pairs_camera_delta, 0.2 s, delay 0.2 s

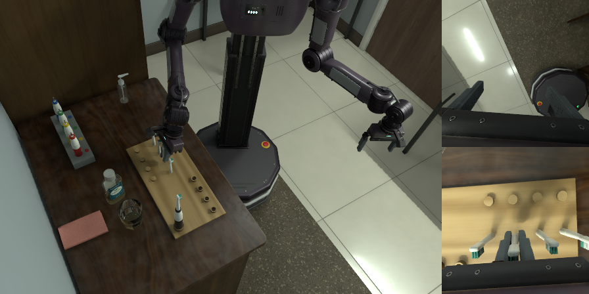R -209 35 1459, -30 68 67, -52 -71 48, 11. L 580 4 1476, -7 59 81, -100 -1 -8, 110. Base. Camera 1256, 7 -59 -80

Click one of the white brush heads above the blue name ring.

R: position x=-54 y=-52 z=-53 rotation rx=+0.0 ry=+0.0 rz=+0.1 grip=-11 | L: position x=+0 y=+0 z=+0 rotation rx=-0.1 ry=+0.0 rz=+0.0 | base forward=+0 left=+0 turn_left=+0.0
